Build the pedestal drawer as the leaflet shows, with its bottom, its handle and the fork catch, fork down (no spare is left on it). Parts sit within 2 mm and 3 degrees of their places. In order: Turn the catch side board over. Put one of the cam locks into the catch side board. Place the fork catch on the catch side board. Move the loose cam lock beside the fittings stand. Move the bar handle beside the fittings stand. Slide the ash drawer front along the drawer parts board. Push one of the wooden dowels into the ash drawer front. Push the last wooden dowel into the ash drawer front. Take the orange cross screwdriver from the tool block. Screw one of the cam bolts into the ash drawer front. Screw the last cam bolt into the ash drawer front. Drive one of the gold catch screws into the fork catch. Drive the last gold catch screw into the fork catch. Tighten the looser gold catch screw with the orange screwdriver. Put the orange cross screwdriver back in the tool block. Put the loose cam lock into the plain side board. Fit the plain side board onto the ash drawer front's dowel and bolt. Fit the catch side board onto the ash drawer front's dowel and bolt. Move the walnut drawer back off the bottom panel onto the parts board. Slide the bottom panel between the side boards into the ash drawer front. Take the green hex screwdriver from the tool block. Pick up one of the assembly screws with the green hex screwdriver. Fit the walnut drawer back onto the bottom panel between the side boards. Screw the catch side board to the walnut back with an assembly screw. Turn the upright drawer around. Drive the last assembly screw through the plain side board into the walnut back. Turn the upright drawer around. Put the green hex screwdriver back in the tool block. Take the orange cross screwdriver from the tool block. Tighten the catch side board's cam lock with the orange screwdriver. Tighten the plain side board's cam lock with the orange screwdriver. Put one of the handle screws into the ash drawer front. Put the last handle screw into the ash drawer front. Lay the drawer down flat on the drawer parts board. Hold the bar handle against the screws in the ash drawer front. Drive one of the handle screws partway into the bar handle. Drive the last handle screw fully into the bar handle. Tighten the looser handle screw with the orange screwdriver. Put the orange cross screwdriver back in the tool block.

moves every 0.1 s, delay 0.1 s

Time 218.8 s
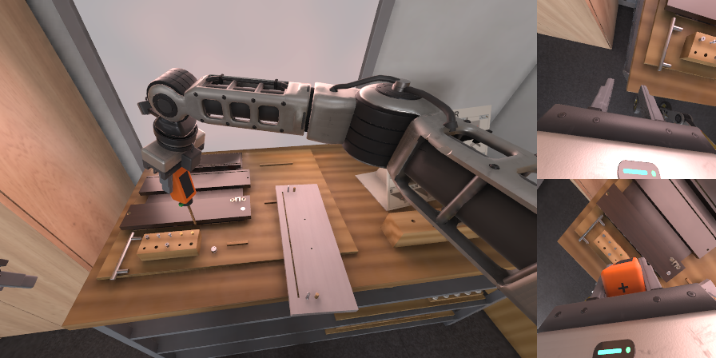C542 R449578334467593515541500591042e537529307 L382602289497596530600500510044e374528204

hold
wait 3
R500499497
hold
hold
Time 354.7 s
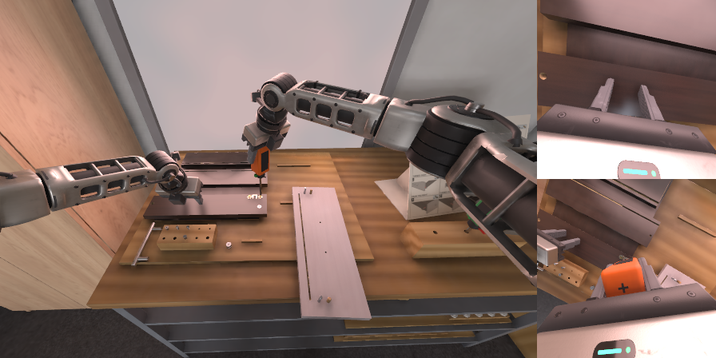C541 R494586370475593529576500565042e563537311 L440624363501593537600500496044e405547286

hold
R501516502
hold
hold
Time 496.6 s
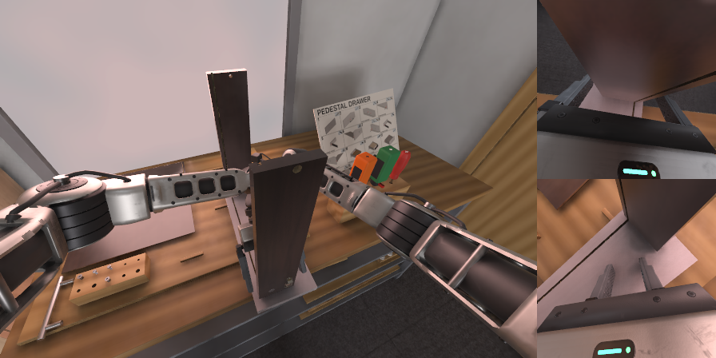C541 R489624363445583510515498599044e560572299 L506612295522574437406499467110e434555295

R501490498 L493497515
R506475494e517493502 L486492521
R513467488e529493500 L477487523
R522474480 L467483517e480485500
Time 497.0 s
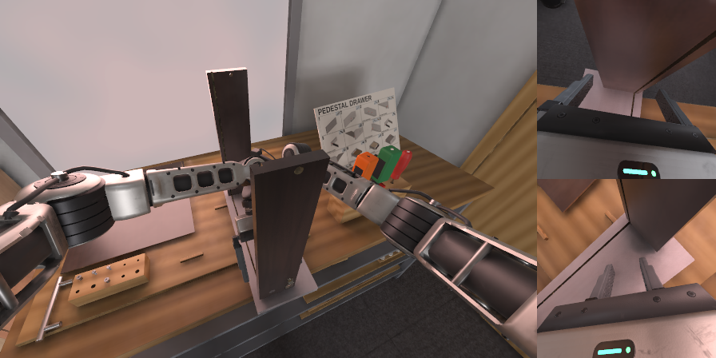C542 R491619361446584508515500599044e564570299 L503610301522574436406499467110e434553295

R529482473 L459481509e468483496
R533487469 L455479503
R534488468 L454479500
R534489469 L453479500
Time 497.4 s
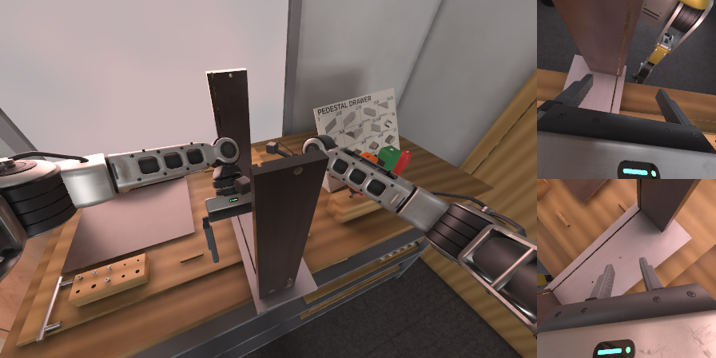C542 R504609349446584508515500599044e587570292 L484600306522574437406499467110e417546292

R531490472 L453479500e467487486
R523493478 L454480499e470484486
R515496486 L455483498
R507499494 L457494493
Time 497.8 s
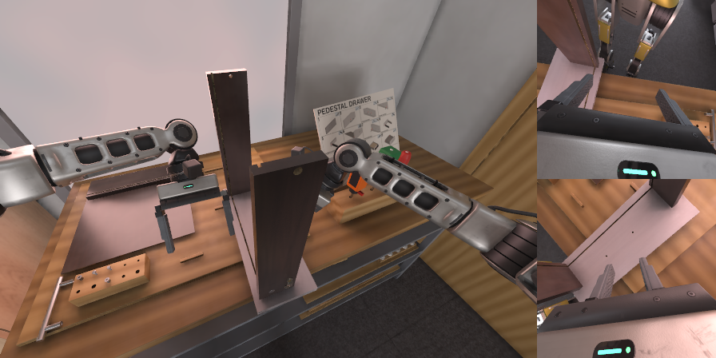C542 R515605338446584509515500599044e597569285 L466592306522574437406500467110e406541287

L460506488
L464518483
L469523481
L477520485
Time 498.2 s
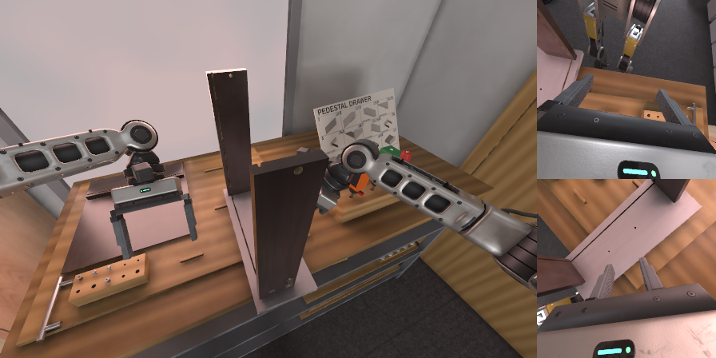C542 R517604337446584508515500599044e599569284 L446595300522574437406499467110e392542275

L486513491e492501491
L493507496
L498502499
hold
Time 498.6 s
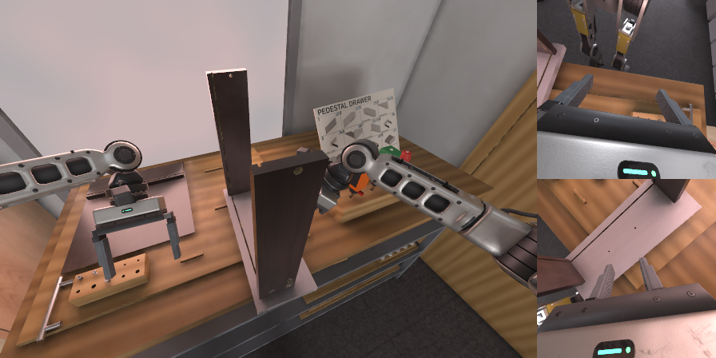C542 R517604337446584508515500599044e599569284 L441600296522574437406499467110e390542272

hold
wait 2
L501501498
hold
hold
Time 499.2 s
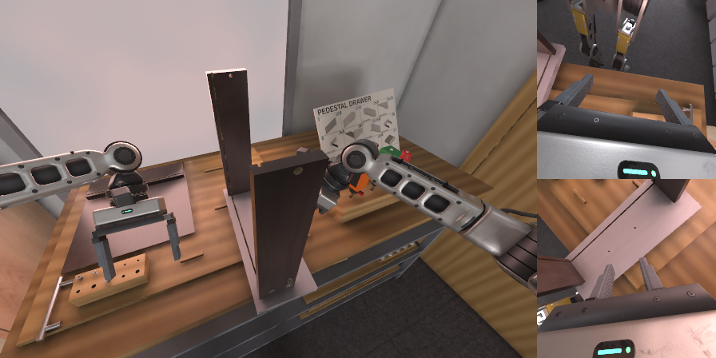C542 R517605337446584508515500599044e599569284 L441600295521574436406499467110e390542272

hold
B500500498
B500500487
B500500470
R502500500 B500500453
